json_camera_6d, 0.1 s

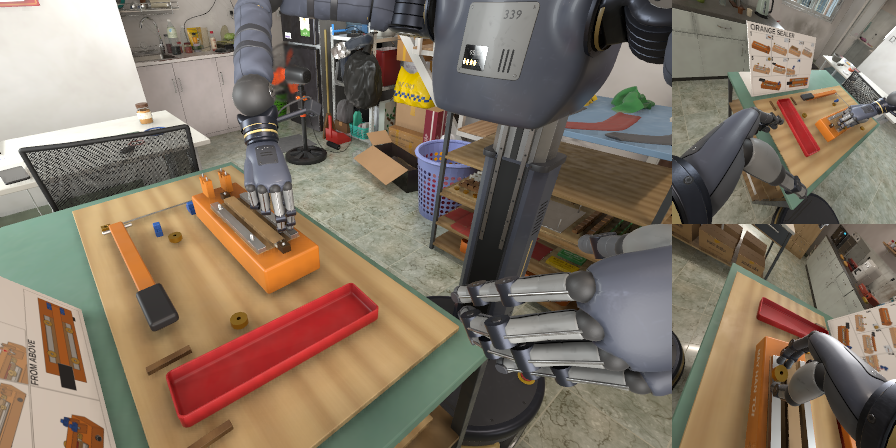R -97 -11 659, 3 84 54, 27 52 -81, 29, tips 15 24 125, 23 68 125, 6 69 126, -10 40 62, -21 40 57. L 153 38 278, -17 5 98, 92 -36 18, 96, tips 15 12 123, 21 -106 124, 4 -106 125, -13 -107 122, -28 -104 102. Base. Camera 441, -3 -84 -54
{"right": {"position": [-0.097, -0.011, 0.659], "rotation": [0.963, -0.169, 0.211, 0.269, 0.516, -0.813], "gripper": 0.029, "thumb": [0.015, 0.024, 0.125], "index": [0.023, 0.068, 0.125], "middle": [0.006, 0.069, 0.126], "ring": [-0.010, 0.040, 0.062], "little": [-0.021, 0.040, 0.057]}, "left": {"position": [0.153, 0.038, 0.278], "rotation": [-0.365, -0.931, -0.017, 0.915, -0.363, 0.177], "gripper": 0.096, "thumb": [0.015, 0.012, 0.123], "index": [0.021, -0.106, 0.124], "middle": [0.004, -0.106, 0.125], "ring": [-0.013, -0.107, 0.122], "little": [-0.028, -0.104, 0.102]}, "base": [0.000, 0.000, 0.000]}

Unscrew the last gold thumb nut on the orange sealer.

{"right": {"position": [-0.097, -0.012, 0.658], "rotation": [0.992, -0.091, 0.088, 0.124, 0.535, -0.836], "gripper": 0.028, "thumb": [0.015, 0.025, 0.125], "index": [0.023, 0.069, 0.126], "middle": [0.006, 0.068, 0.126], "ring": [-0.010, 0.041, 0.065], "little": [-0.021, 0.040, 0.059]}, "left": {"position": [0.153, 0.038, 0.278], "rotation": [-0.365, -0.931, -0.017, 0.915, -0.362, 0.177], "gripper": 0.096, "thumb": [0.015, 0.012, 0.123], "index": [0.021, -0.106, 0.124], "middle": [0.004, -0.106, 0.125], "ring": [-0.013, -0.107, 0.122], "little": [-0.028, -0.104, 0.102]}, "base": [0.000, 0.000, 0.000]}
